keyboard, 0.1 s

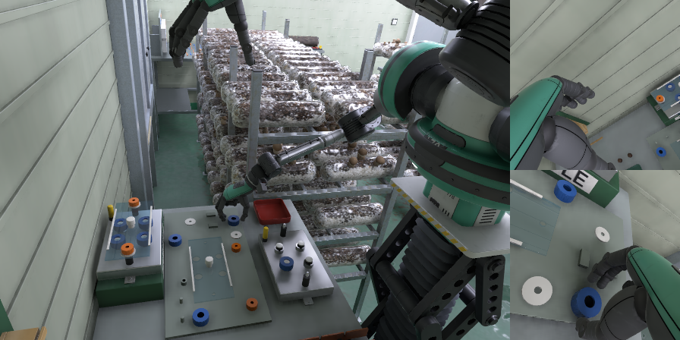R -29 688 913, 0 100 -2, -100 0 5, 47, tips 15 16 124, 24 77 125, 6 78 125, -10 40 66, -22 39 60. L -58 115 578, 0 100 0, 98 0 22, 96, tips 15 12 123, 21 -106 124, 4 -106 125, -13 -107 122, -28 -104 102. Base. Camera 720, 3 48 87, 100 -6 0

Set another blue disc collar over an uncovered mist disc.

R> f1 x1
